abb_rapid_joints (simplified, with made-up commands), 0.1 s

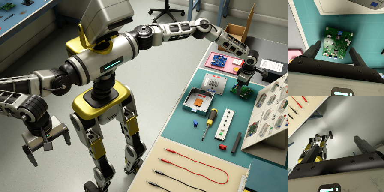R joints 10 111 12 112 118 -102 25, 310 -394 1199, 0 0 -100, 0 -100 0, 110. L joints 83 72 -115 50 109 -65 -16, 386 631 880, 0 0 -100, 16 -99 0, 89. Torso joints 472. Base. Camera 936 -515 2005, -54 45 -71, 65 76 -2
T_ROB_R: MoveAbsJ [10.2,111.1,12.2,112.0,118.5,-102.0,25.4], v10, fine, tool0;
T_ROB_R: g_MoveTo 110.0;
T_ROB_L: MoveAbsJ [83.2,72.1,-114.8,50.4,109.3,-65.1,-16.4], v10, fine, tool0;
T_ROB_L: g_MoveTo 89.3;
Set_torso [472.1];
Set_base [0.0,0.0,0.0];

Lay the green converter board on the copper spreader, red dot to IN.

T_ROB_L: MoveAbsJ [81.0,71.1,-114.4,48.9,110.7,-63.9,-17.4], v100, fine, tool0;
